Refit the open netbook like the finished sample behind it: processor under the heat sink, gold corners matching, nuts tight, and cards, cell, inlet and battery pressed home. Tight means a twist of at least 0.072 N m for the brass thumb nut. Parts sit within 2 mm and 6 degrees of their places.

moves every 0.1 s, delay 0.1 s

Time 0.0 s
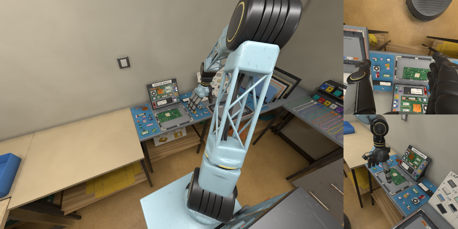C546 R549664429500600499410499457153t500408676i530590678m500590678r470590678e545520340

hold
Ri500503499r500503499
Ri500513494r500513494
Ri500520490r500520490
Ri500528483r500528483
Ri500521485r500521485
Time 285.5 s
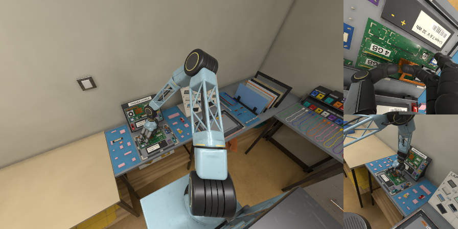C546 R453728406490599487436483425005t500483658i530594676m500512661r470595676e526568389

R500500500500508500500
R500500501500507500500
R500500500500499500500
hold
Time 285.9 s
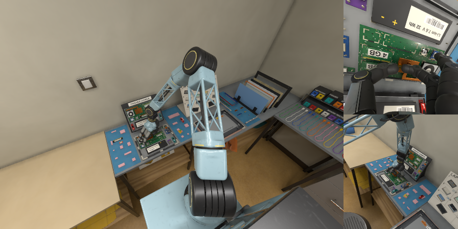C546 R453728406488599489426483435006t500483658i530594676m500512661r470595676e525566388

hold
hold
hold
R500501500500506500500
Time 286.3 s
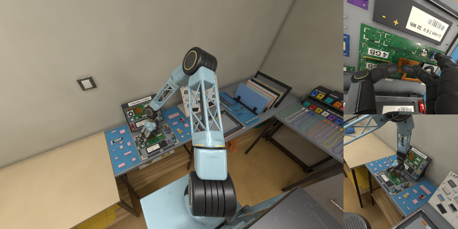C546 R453728406488599488428483433005t500483658i530594676m500511661r470595676e525566388

R501501500500512500500
R501501500500513500500
R501501500500511500500
R500501500500507500500
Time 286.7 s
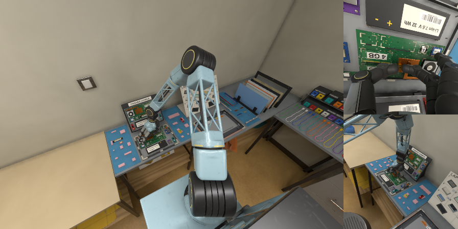C546 R453728406486599490419483444006t500483658i530594676m500512661r470595676e523564387

hold
hold
Rt500509495m500483489
Rt500503499m500494497
Rt500499500m500501500
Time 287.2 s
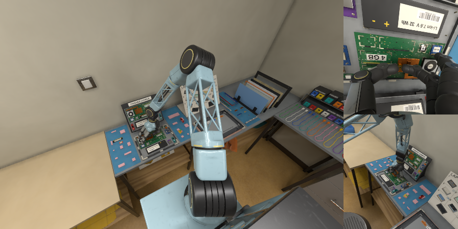C546 R453728406486599491417483447006t500483658i530594676m500512662r470595676e522563386

hold
R501500500t500498500m500501500
Ri500502499m500502500r500502499
Rt500496500i500506498m500505500r500505497
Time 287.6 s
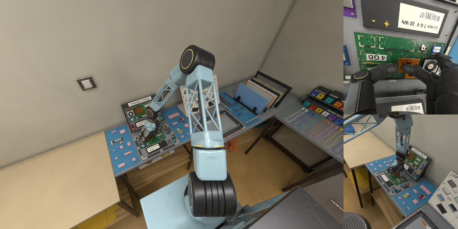C546 R454728406486599491417483447007t500482658i530594676m500513662r470595676e522563386

Rt500493500i500514493m500508499r500515492
Rt500491500i500517491m500510499r500520488
Rt500492500i500516490m500508499
Rt500496500i500515490r500512491
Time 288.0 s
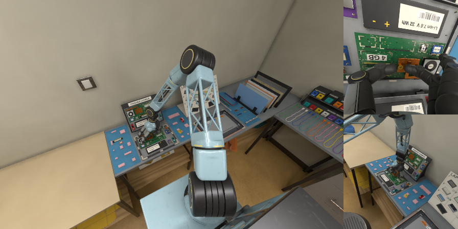C546 R454728406486599491417483447021t500476658i530606670m500520661r470608669e522563386

Rt500499500i500512491r500509493
Ri500508493
Rr500504497
Ri500503497r500503498
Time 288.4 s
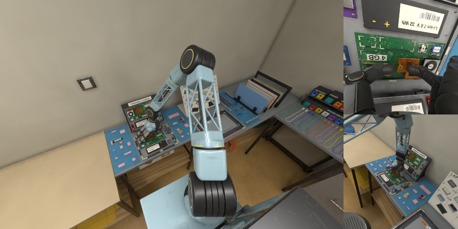C546 R454728406486599491417483447029t500472658i530622659m500525660r470621659e522563386

hold
R500499500i500505496r500501499
R500497500i500505496
R500495500
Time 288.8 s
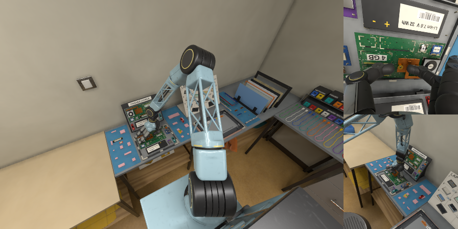C546 R454728406486599491417483447029t500473658i530622660m500525660r470624657e522563386

R500493500i500501499
R498492500i500501499
R490493498
R481496496500501499500i500502498
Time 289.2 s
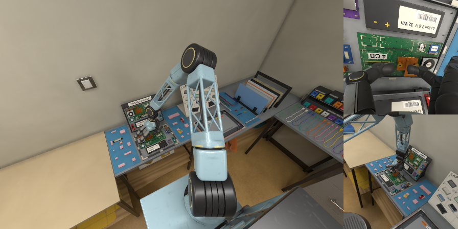C546 R453725406486599491417483447029t500473658i530623658m500525660r470624657e523561385

R471498493501501498500
R463499491502501497500
R456500489502501497500
R452500489502502497500i500503497
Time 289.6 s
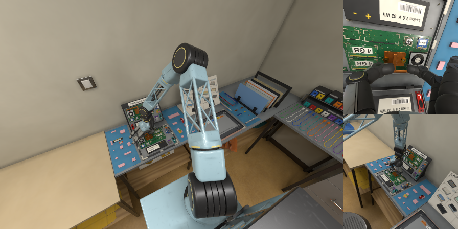C546 R442724404488599492416486448029t500473658i530623659m500525660r470624657e511560383

R450500488502502496500
R449499488502501496500
R449500487502501497500
R450499488503502497500
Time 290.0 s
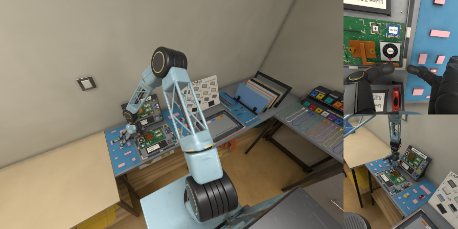C546 R420724399494600495414492450029t500473658i530623659m500525660r470624657e490562379

R452499489503502497500e461510487
R456500489502501497500e467512490
R466504492e471512491
R475508494501500499500e477511493
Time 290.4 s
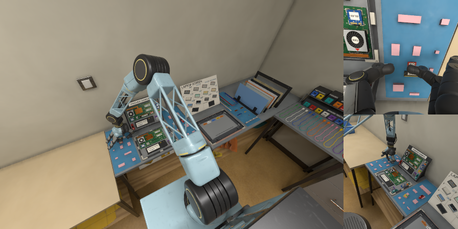C546 R400724394499600498412498452029t500473658i530622659m500525660r470624657e473567374

R485510496e485511497
R494509499501500500500e492508500
R500506500
hold
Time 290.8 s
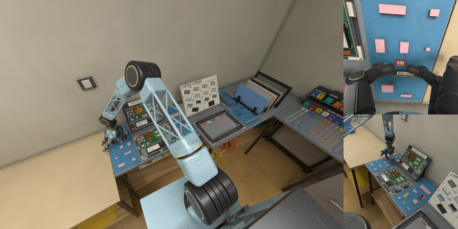C546 R392728392501600499412500452029t500473658i530622659m500525660r470624657e465571372

hold
hold
R500504500
R500507500
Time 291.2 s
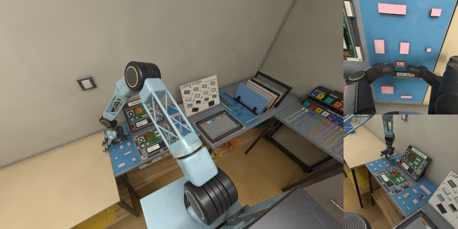C546 R392729392500600499412500452029t500473658i530622659m500525660r470624657e465572372

R500508500
R500506500
R500504500
hold
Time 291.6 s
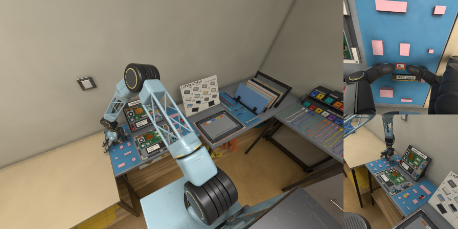C546 R392732392500600499412500452029t500473658i530622659m500525660r470624657e464574373

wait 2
Rt500504500i500502498m500496500
R500499500t500505500m500495500
Rt500505500m500495500
Rt500504500m500495500
